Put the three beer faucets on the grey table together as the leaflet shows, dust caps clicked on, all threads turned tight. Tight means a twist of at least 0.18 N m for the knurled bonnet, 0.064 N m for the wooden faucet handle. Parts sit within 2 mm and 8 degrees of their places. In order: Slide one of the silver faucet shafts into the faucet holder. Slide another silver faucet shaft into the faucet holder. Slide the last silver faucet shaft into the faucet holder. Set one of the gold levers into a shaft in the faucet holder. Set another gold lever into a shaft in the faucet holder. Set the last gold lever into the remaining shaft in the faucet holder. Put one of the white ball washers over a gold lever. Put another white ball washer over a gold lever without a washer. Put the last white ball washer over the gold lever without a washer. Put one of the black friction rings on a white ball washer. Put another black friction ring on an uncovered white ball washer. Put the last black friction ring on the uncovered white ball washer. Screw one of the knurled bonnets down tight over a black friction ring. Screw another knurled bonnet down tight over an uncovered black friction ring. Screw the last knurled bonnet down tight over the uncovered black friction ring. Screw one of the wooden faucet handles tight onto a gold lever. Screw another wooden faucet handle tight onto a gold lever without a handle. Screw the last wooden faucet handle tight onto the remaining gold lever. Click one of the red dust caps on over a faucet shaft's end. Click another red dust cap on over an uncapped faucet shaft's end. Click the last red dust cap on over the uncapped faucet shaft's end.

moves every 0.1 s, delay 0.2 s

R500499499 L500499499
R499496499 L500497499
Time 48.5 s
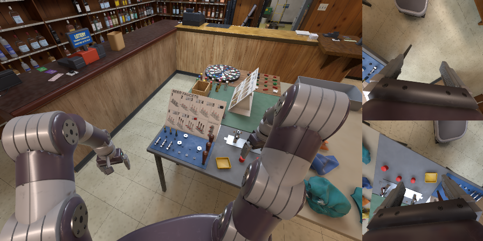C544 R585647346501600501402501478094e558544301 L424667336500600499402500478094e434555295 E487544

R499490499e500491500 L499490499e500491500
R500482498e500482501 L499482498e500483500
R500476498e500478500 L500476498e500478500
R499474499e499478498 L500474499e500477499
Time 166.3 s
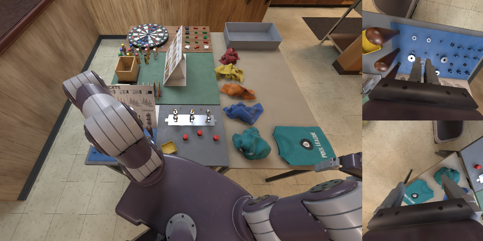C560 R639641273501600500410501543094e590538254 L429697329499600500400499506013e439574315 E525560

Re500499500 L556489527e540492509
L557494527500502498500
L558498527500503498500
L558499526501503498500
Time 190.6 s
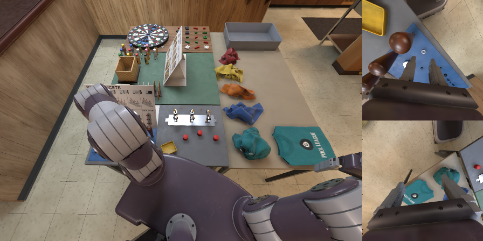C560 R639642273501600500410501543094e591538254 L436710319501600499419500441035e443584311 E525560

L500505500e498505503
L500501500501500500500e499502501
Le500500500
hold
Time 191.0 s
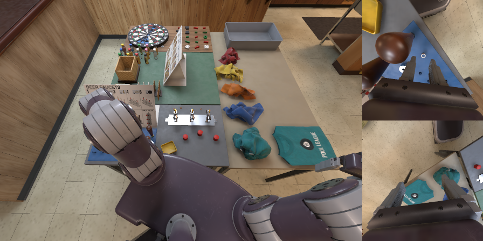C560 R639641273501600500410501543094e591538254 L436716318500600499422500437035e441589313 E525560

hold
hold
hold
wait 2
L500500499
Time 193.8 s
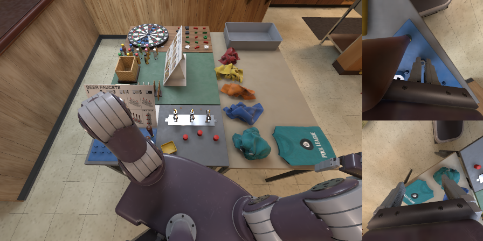C560 R639641273501600500410501543094e591538254 L436726318500600501422501437013e435599319 E525560

hold
L500488499
L500475499500502500500
L500462499499507500500
Re500499500 L500452501499513500500e508453494
Re500499501 L504445505499517500500e508446500
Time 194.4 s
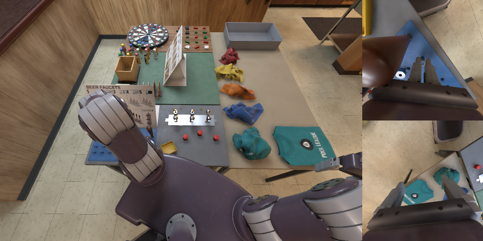C560 R639641273501600500410501543094e591538254 L436721317500600501421501438013e435594318 E525560

Re500500501 L509445511499520500500e511446507
Re500500499 L519456525499522499500e519457519
L528472539499522499500
Re500500500 L534485549500521499500e541489515
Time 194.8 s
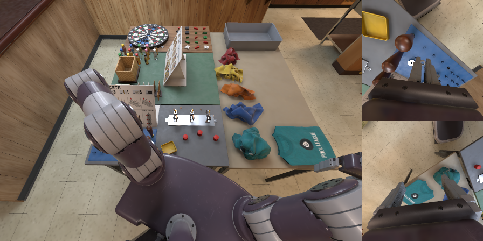C560 R639642273501600500410501543094e591538254 L438698320499600500409499459013e440571318 E525560

L536493551500520500500e540499513
Re499501499 L538496553500519500500e537505515
L539497552501518499500
L538499551501518498500
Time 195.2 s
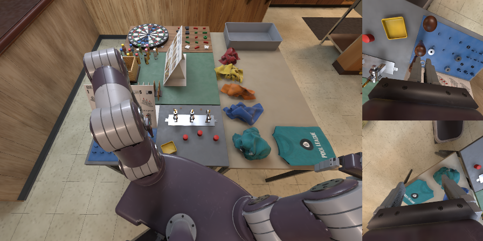C560 R639641273501600500410501543094e591538254 L451690339499600499401499490013e456565325 E525560

L537500551502517498500
L535500549507511498500
L531500544511504497500
L525499536512501497500
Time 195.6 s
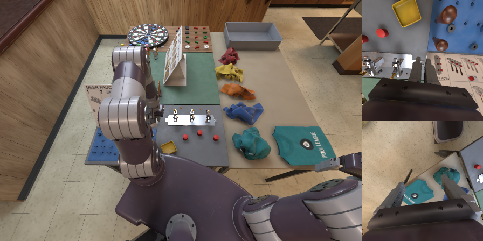C560 R639641273501600500410501543094e590538254 L467690362499600500401499516013e468568334 E525560

L519499528510500497500
L513498519507500498500
L508499512504500499500
hold
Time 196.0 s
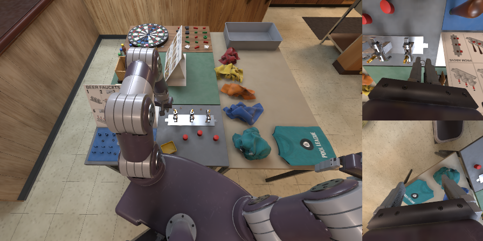C560 R639641273501600500410501543094e590538253 L478690378503599514402500519013e474572337 E525560

L501499502
L500499500501500500500
hold
hold
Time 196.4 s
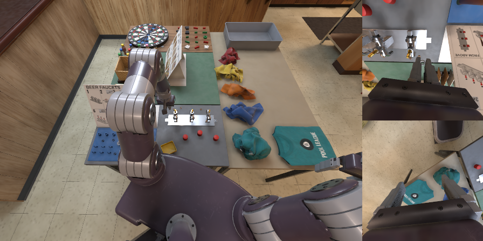C560 R639641273501600500410501543094e590538253 L480690381503598518402500519013e475572337 E525560

L499499499
hold
hold
L498499499
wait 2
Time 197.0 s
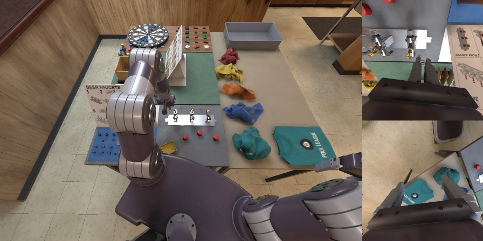C560 R639641273501600500410501543094e590538254 L480690381503598518402500519013e475572337 E525560

hold
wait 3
L509501499
L518502498
L522503498500500499500
